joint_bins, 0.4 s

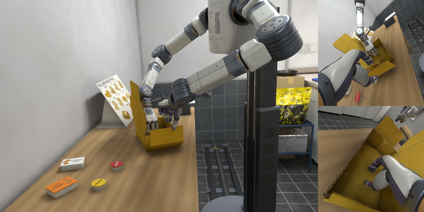R joints 54 26 -101 74 -78 32 114, 457 -34 818, 3 1 -100, -8 100 0, 35, tips 15 21 124, 23 71 125, 6 71 125, -10 40 66, -21 39 59. L joints 38 67 -73 100 128 -38 -93, 417 217 952, 10 -29 -95, -10 95 -30, 44, tips 15 -17 124, 23 -75 125, 7 -76 125, -10 -40 64, -21 -40 56. Torso joints 875. Base. Camera 633 1199 1275, -17 -96 -24, -98 19 -7

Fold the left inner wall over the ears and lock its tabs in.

128 128 128 128 128 128 128 105 128 128 128 128 129 128 128 128 128 128 128 128 128 128 128 77 107 174 63 195 70 39 118 128 128 128 129 127 128 128 128 128 128 128 129 128 128 130 127 128 128 128
